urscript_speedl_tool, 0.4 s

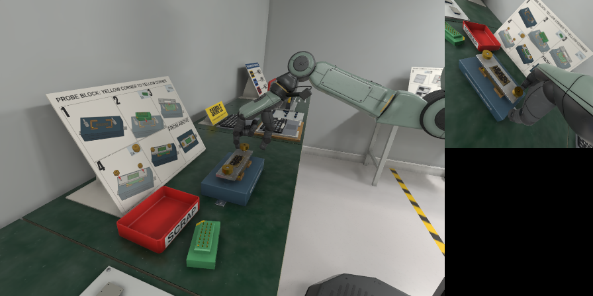R 99 265 636, 0 100 0, -100 0 0, 35, tips 20 22 148, 18 99 150, 8 52 89, -13 48 80. Camera 353, 1 40 91, 100 -3 0

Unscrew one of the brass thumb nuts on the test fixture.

speedl(in_tool([0.006, 0.060, -0.016, 0.00, 0.00, 0.00]), a=5)
rq_move(186)
set_thumb([0.000, 0.000, 0.000])
set_index([0.003, -0.004, 0.000])
set_middle([0.000, 0.000, 0.000])
set_ring([0.000, 0.000, 0.000])
